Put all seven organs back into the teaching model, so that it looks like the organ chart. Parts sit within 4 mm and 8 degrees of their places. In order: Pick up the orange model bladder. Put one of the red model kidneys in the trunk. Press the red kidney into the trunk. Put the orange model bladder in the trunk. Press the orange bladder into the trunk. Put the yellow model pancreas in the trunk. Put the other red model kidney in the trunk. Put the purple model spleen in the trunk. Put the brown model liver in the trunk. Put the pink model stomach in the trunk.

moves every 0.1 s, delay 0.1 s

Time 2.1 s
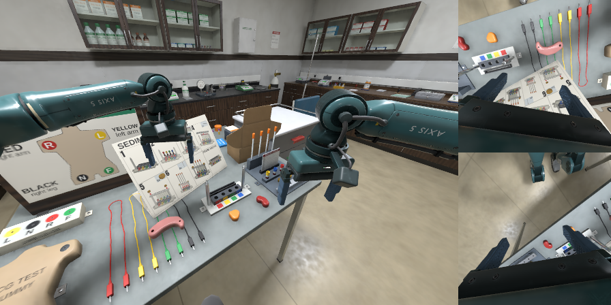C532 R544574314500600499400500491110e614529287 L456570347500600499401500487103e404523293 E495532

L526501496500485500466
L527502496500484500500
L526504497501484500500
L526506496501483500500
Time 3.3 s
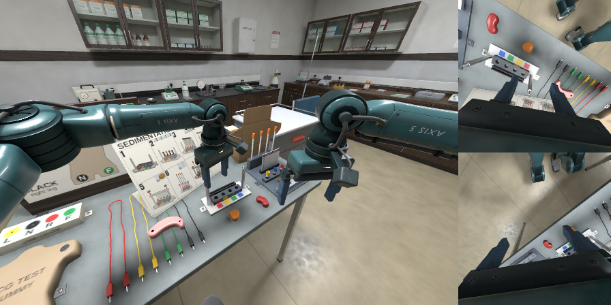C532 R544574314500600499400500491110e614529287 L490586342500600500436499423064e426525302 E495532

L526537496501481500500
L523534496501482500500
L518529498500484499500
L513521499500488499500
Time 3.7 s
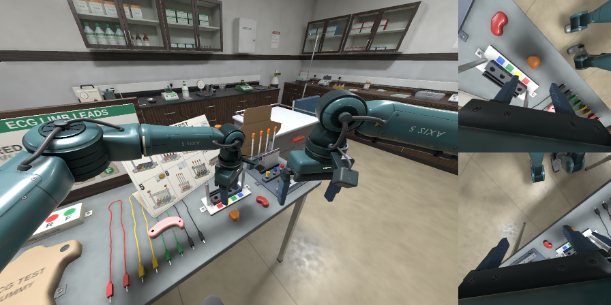C532 R544574314500600499400500491110e614529287 L500601341500600500458500409064e435532304 E495532

L508515499500492500500
L505511499
L503510499500498500500
L502508500500498500500
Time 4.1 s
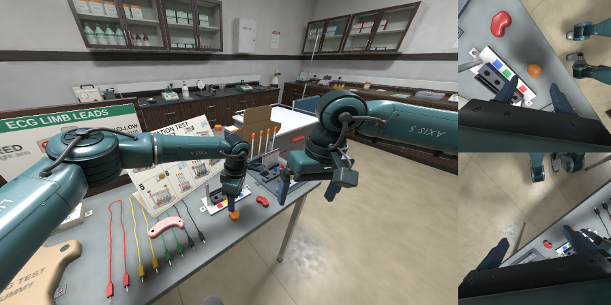C532 R544574314500600499400500491110e614529287 L504608340500600500468500405064e439536305 E495532

L502508500500498500500
L502508500500498500500
L501507500
L500506500501498500500
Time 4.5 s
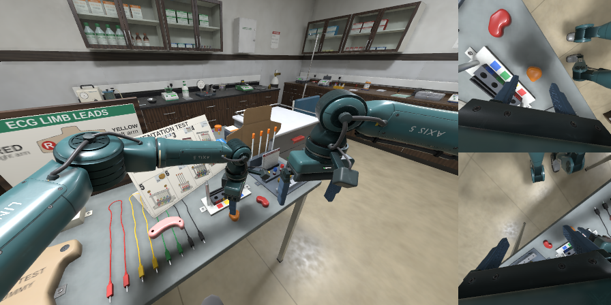C532 R544574314500600499400500491110e614529287 L504611340500600500471500404064e440538305 E495532

L500506500
L500504500500499500500
hold
hold
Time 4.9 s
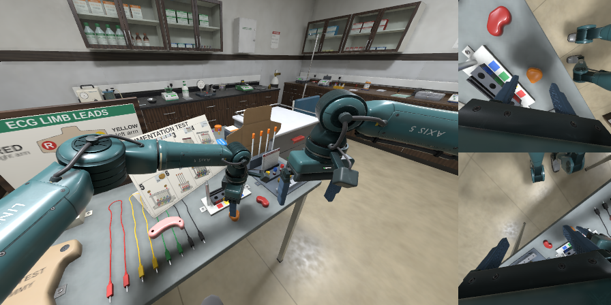C532 R544574314500600499400500491110e614529287 L504613340500600500473500404064e440539305 E495532

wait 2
L500503500
L500507500
L500509500
L500509500
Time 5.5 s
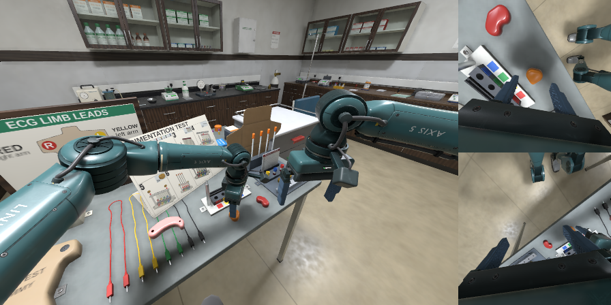C532 R544574314500600499400500491110e614529287 L504615340500600500473500404064e441540305 E495532

L500509500
L500509500
L500508500
L500508500
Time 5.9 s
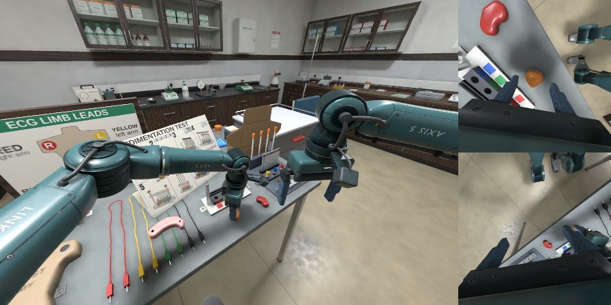C532 R544574314500600499400500491110e614529287 L505618340500600500473500404064e441542305 E495532

L500508501500499500500
L500508501
L500507500
L500506500
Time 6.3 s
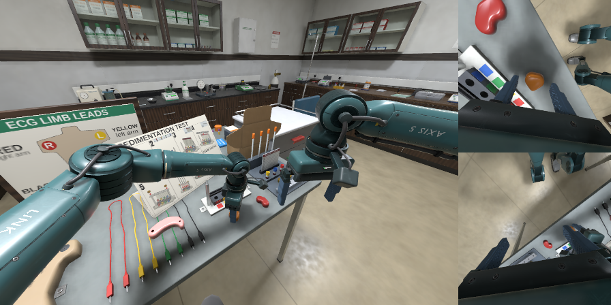C532 R544574314500600499400500491110e614529287 L505622340500600500473500404064e442544305 E495532

L500506500
L500507500
L500507500
L499506500500500500474
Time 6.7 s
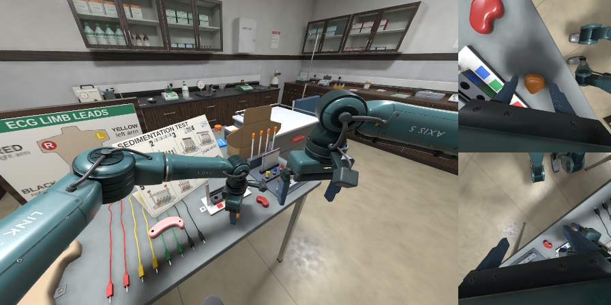C532 R544574314500600499400500491110e614529287 L505625340500600500473500404064e442546305 E495532

hold
L500501500
hold
hold
